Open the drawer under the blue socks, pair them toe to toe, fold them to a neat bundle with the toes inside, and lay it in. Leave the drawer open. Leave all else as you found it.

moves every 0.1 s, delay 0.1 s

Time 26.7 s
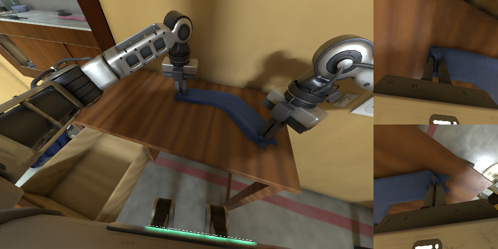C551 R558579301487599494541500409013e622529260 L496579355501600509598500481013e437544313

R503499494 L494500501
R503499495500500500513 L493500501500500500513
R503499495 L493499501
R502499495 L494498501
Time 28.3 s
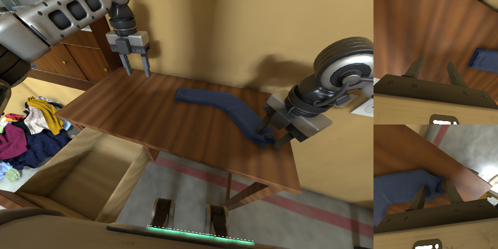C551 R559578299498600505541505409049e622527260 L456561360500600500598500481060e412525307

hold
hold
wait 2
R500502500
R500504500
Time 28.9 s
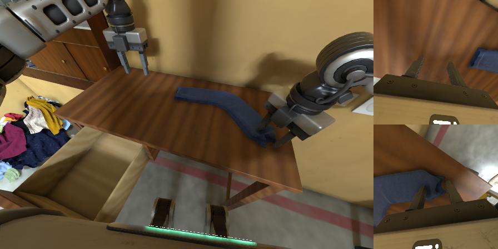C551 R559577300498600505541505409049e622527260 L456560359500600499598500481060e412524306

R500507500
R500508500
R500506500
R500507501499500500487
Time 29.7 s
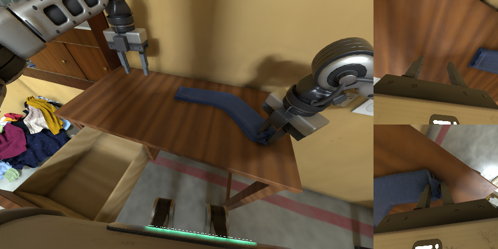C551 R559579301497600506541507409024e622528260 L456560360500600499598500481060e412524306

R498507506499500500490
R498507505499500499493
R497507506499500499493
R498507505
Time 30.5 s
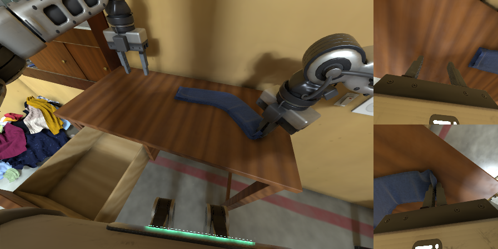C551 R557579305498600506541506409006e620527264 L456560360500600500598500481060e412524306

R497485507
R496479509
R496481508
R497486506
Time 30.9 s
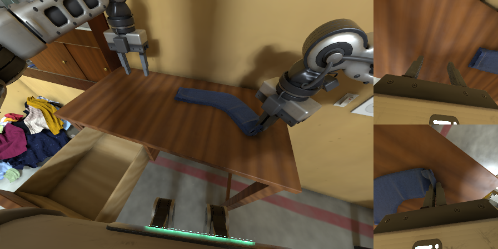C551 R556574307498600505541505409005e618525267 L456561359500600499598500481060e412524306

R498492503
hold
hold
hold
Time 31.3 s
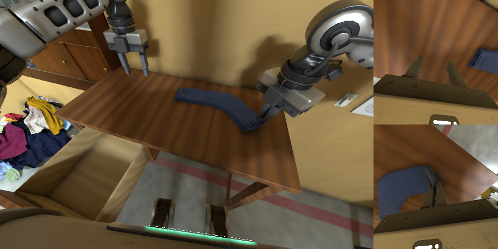C551 R555570309498600505541505409005e617523268 L456561359500600499598500481060e412524306

R498496506498496499500
R494490513496492498500
R490483521493488496500
R488479527492485495500
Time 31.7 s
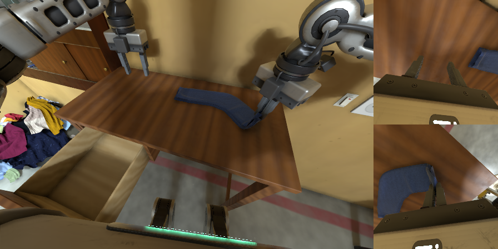C551 R553567313500600500549500413005e614522272 L456561359500600499598500481060e412524306

R485481532494486495500
R483486535496488496500e463479526
R480490536497490497500e462478522
R477493535498491498500e459482521
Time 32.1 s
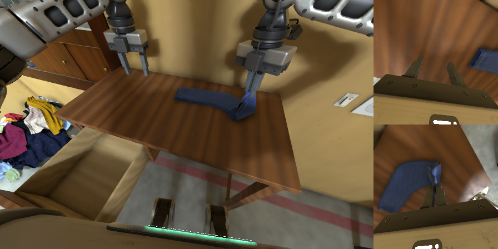C551 R546559327507599491565489425005e599515285 L456561359500600499598500481060e412524306

R471500530498491498500e456489520
R466505524499491498500
R464511520499491497500
R466516518498490497500
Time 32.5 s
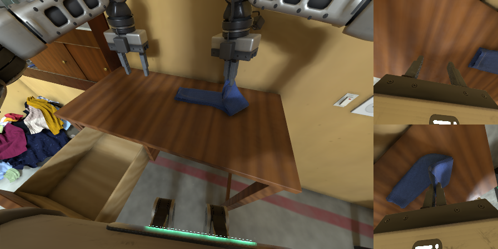C551 R533559340512599489574484434005e580511294 L456561359500600499598500481060e412524306

R470520515498490497500
R475523513498490497500
R481525510499491498500
R487525507499491498500
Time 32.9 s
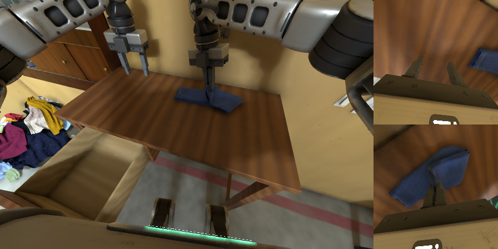C551 R521568346518598488582478447005e561516299 L456561359500600499598500481060e412524306

R492521504499493498500
R494515503499495498510
R496507503500497499507
R496501502500499500512
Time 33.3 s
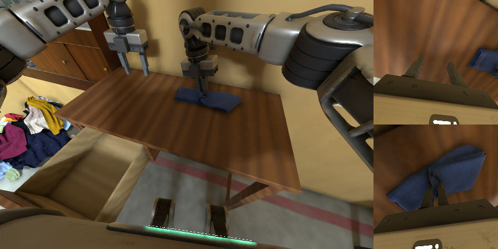C551 R517576348522597488586475455014e553521300 L456561359500600499598500481060e412524306

R495498502
R495498502500500500514
R495498502
R495497503
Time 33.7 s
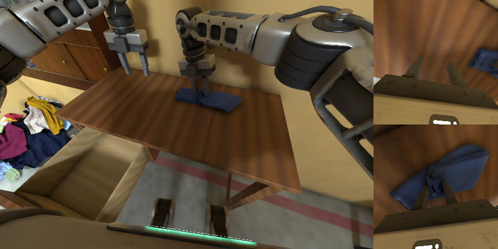C551 R515576349522597488586475455034e550521300 L456561359500600499598500481060e412524306

R496493503
R497488502
R500482500501502501500
R506480497502504502504
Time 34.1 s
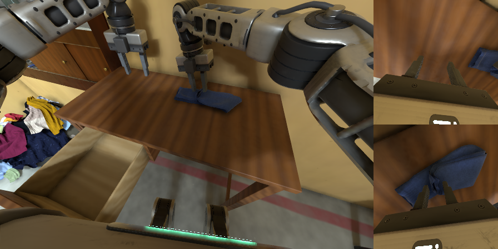C551 R513572350522597488586475455034e546520300 L456561359500600499598500481060e412524306

R520484491503507504500
R531490484504509506503
R538496481505510507500
R539500480505511507503
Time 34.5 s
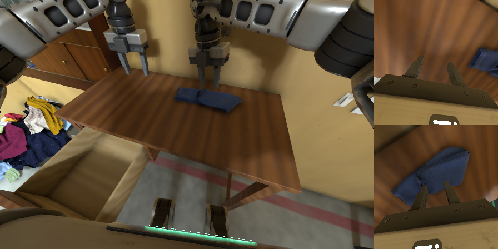C551 R523566345514599492582484445041e563515299 L456561359500600499598500481060e411524306

R538506480504512507500
R536510481504512507500
R528509486504509506500
R519506491503506504500
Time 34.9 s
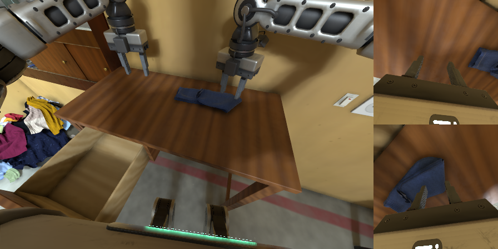C551 R539568337503600498572497430044e590516291 L456561360500600499598500481060e411524306

R509503495501503502500
R503501498
hold
hold
R499509501501501501500
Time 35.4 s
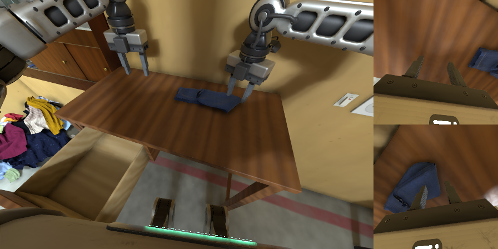C551 R543569335500600500569500427044e597517287 L456561359500600499598500481060e412524306

R497518502502502502500
R497521502503502503500
R497519502503502503500
R498515501e502504499
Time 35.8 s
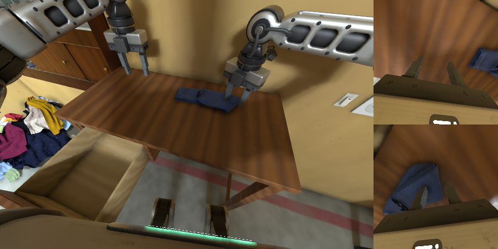C551 R542576335497600503567504426044e598521287 L456561359500600499598500481060e412524306

R499511501
R499508500500500500503
R500508501500500500491
R498508502 L500501501
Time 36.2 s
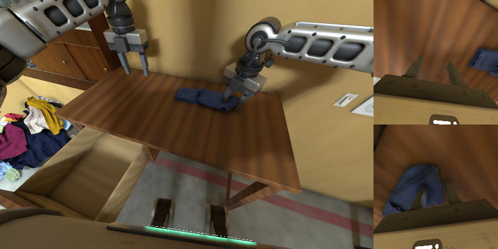C551 R542579336495600506566507425047e599521287 L456561360500600500598500481060e412524306

R497507503498500499478
R497508503498500499500
R498508502498500499490
R497508503498500499490
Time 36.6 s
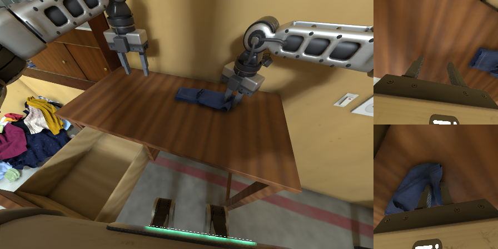C551 R540579338495600507566509425014e597522288 L456561360500600500598500481060e412524306

R497508503498500499493
R496509504499500499493
R496508503
R497507502
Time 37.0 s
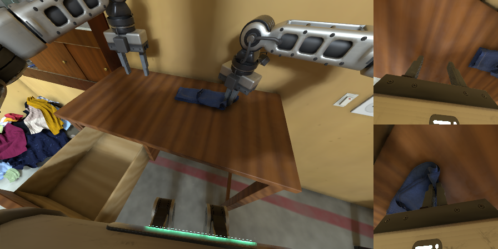C551 R539579339495600506566507425007e596522289 L456561360500600500598500481060e412524306

R499505501
R498502502
R497497503
R495490505
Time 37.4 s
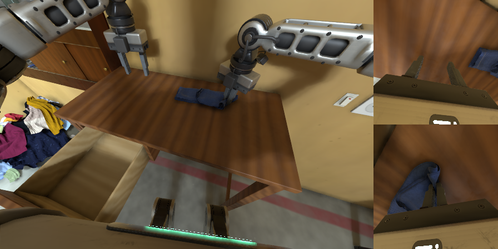C551 R538578340496600505566507425007e594521289 L456561360500600499598500481060e412524306

R494484506
R495484505
R497488504
R498494502
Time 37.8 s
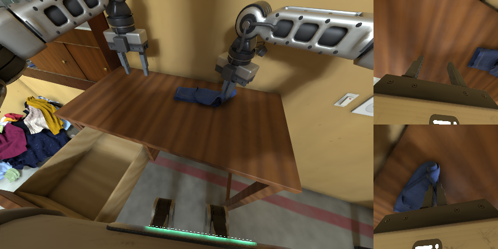C551 R536573342496600505566506425007e591519291 L456561360500600499598500481060e412524306

hold
R500500500
hold
hold
R498498501499497499500
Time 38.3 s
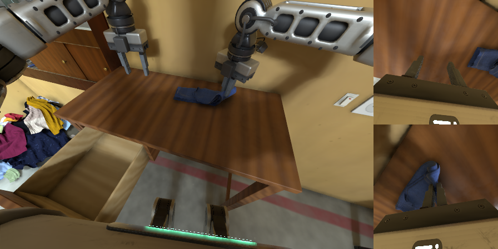C551 R535571343496600505566506425007e591518291 L456561360500600499598500481060e412524306

R494495501498492498500
R490491502497487496500
R487487503496482495500
R483486504496480494500
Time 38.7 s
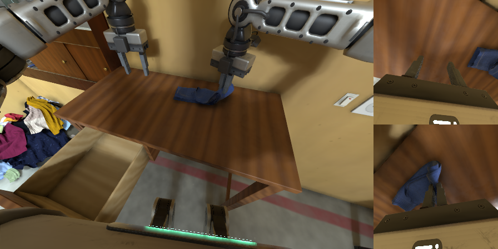C551 R531567344501600500579500439007e584516294 L456561360500600499598500481060e412524306

R480486506496480494500
R474487510497480495500
R468489513498481496500
R465495512499480496500
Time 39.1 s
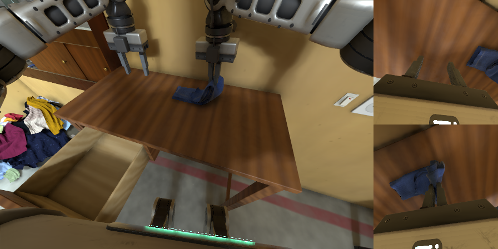C551 R522562347508600497592491462007e571514297 L456561360500600499598500481060e412524306

R464500509500479496500
R467507506501479496500
R471513505503479496500
R478518504504480497500
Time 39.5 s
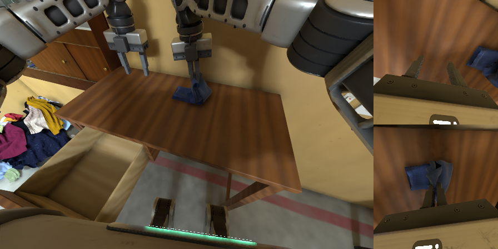C551 R507563351515599500599485492007e551514299 L456561360500600499598500481060e412524306

R484521503503481497500
R490519502502484497500
R494515501501488498505
R495508500500493499500
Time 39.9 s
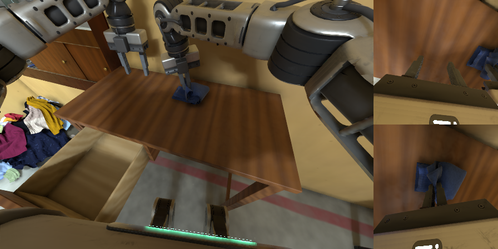C551 R501571352518598508596480518007e545518299 L456561360500600499598500481060e412524306

R495502499500497500517
R495498499
R495497499500500500512
R494497498
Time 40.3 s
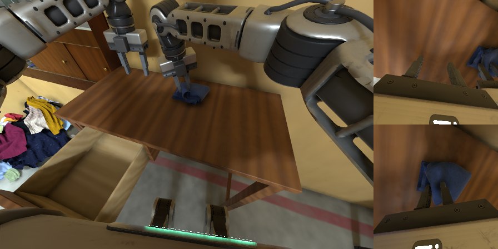C551 R499572352518598509595480522035e543519299 L456561360500600499598500481060e412524306

R494497498
R496494499
R497490499
R501483498500502501500 L501500500
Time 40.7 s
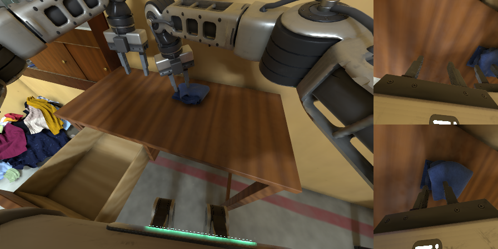C551 R496570351518598509595480522036e541518298 L456561360500600499598500481060e412524306

R506478496500503501500 L503500500500500500504
R518479490501506502500 L508500499
R530484485501509502500 L512500498500500500504
R539489482501511503500 L517500497
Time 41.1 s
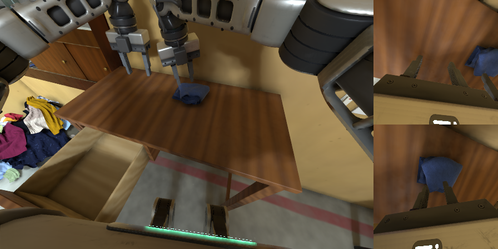C551 R502561348517598509597482515036e547513298 L458561359500600499598500481068e413524307

R542491479501512504503 L520501496500500500509
R545494478501513504500e558492490 L526502495
R546496477501514504500 L535502494500500500509
R546499476500514504500 L541503493
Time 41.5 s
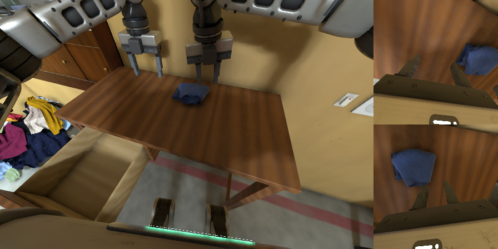C551 R520558339513599509599487496039e571509296 L469561357500600499598500481087e417524309

R546500476500514504500 L543504493500500500510
R546500476501515504500 L544504493
R547500475501515504500 L545504492500500500509
R547500476501514504500 L545504492
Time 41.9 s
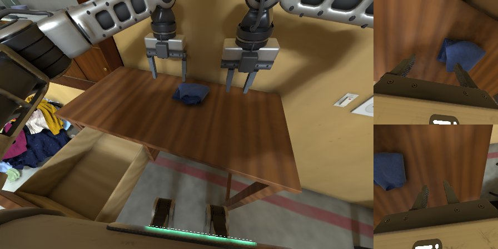C551 R541558328508599508597494475039e594510287 L488563354500600499598500481106e430525313

R545500477501514503500 L543504493500500500505
R537500481501512503500e531503468 L535503494e528497501
R526500486500508502500 L525502496e520496500
R514500492500504501500 L514501498
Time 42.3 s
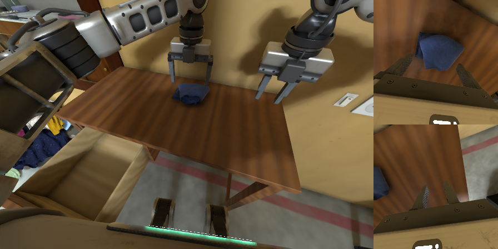C551 R558558318505599509590500457039e612512272 L505565351499600499598501481110e444525314

L505501499
R501500500
hold
hold
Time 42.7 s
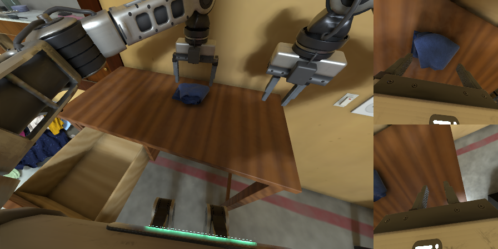C551 R561558317504599509589500455039e615513268 L507565350499600499598500481110e447524314

L501506502
L501513504
L501521504
L501525503
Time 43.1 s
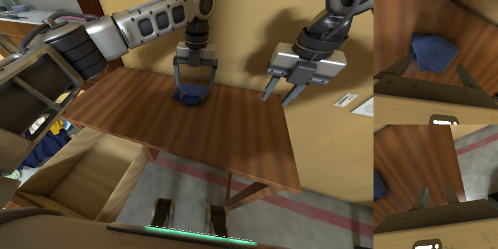C551 R561558317504599509589500455039e615513268 L508569351499600499598500481110e448526314

L501525502
L501520500
L500514500
L499510500
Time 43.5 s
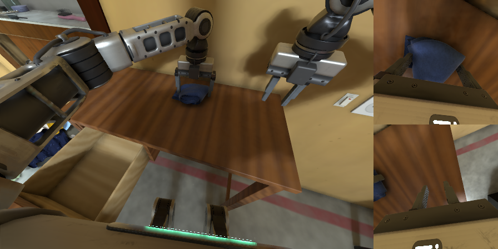C551 R561558317504599509589500455039e615513268 L508578352499600499598501481110e448531314

L500509500500500499483
L500508500499500499500
L500508499
L501508499
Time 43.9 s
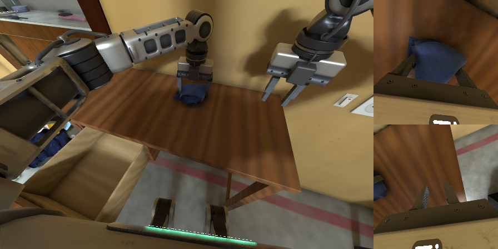C551 R561558317504599509589500455039e615513268 L508579352498600500598502481093e448532315

L501508499499500498490
L501508499498500498490
L501508499498500497490
L501508499498500497490
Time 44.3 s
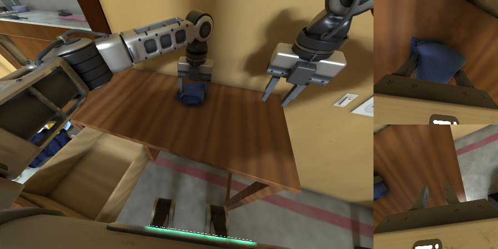C551 R561558317504599509589500455039e615513268 L507579353497600501598503482074e448532315

L500508499498500498490
L500508499498500498490
L500509499499500498490
L500509499499500498490
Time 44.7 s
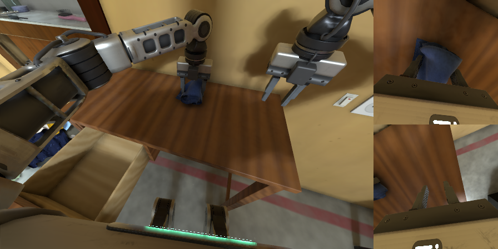C551 R561558317504599509589500455039e615513268 L507579353498600501598502482055e447532315

L501508499498500498490
L501507499498500498490
L501506499498501498490
L501499499498501498490
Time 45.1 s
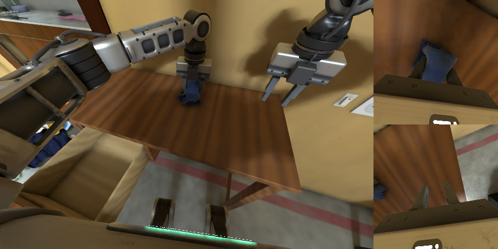C551 R561558317504599509589500455039e615513268 L507578353498600501598502482037e447532315

L501489499499500499490
L497480497499500499490
L490475493499501499496e488486500
L480476487
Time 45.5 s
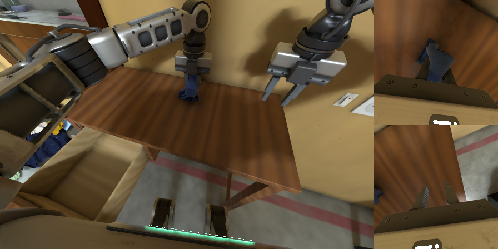C551 R561558317504599509589500455039e615513268 L506572351500600499598500481026e446530314

L472480481500501500500
L473485481e468492496
L479489485499501500500e475488495
L487493491e487490497
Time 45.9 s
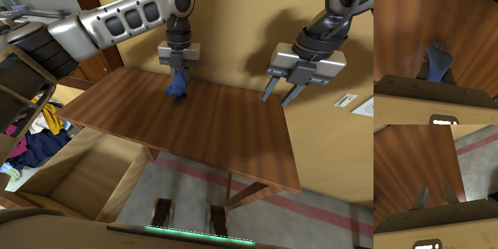C551 R561558317504599509589500455039e615513268 L495565344500600499598500480026e433526313

Le494494498
hold
hold
hold
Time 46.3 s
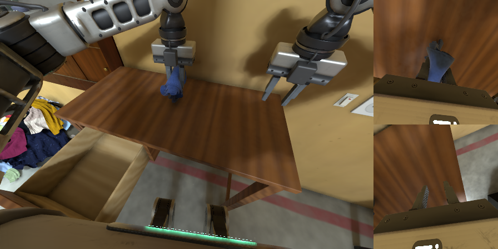C551 R561558317504599509589500455039e615513268 L492563343500600499598500479026e429522312

hold
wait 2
L491501494500501501500
L480501487
L465501478500502500500
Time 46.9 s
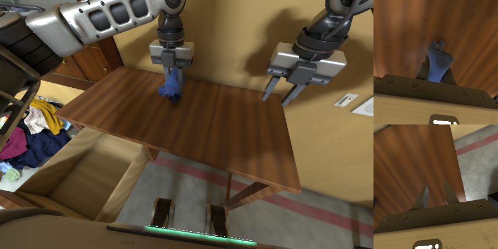C551 R561558317504599509589500455039e615513268 L490563341499600499598501478026e427522312

L454501471
L448501467500502499500
L447501466500503500500
L446502465499503500500
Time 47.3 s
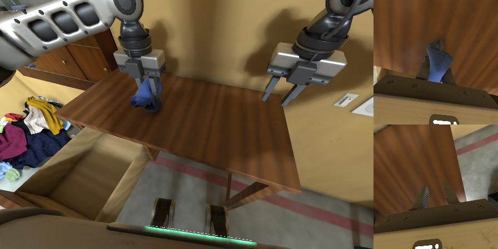C551 R561558317504599509589500455039e615513268 L469564328500600500597500476026e407525304

L446502465499503500500
L446502466
L447502466499503501500
L447504466499503500500
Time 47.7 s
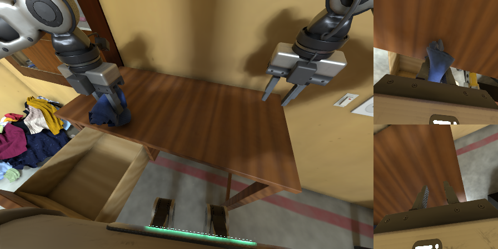C551 R561558317504599509589500455039e615513268 L446565313500600499596500472026e386527285

L448507466500503500500
L450513468
L454521471499502501500
L462529477499502500500
